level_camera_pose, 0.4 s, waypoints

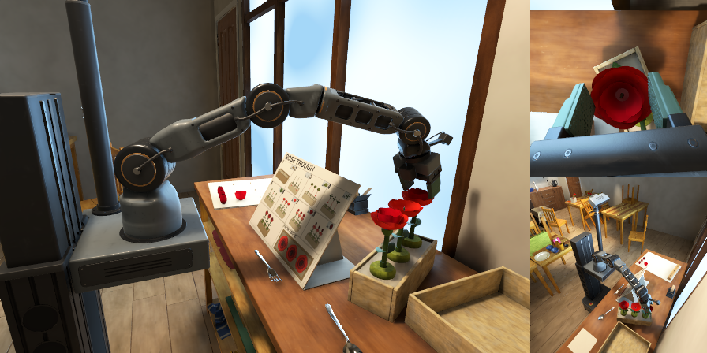R 412 258 773, 38 89 24, 53 0 -85, 62. Base. Camera 500, 0 28 96, 100 0 0
R603565443538589524553500415062 B500500500

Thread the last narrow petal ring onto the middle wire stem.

R602559444538589525554500416069
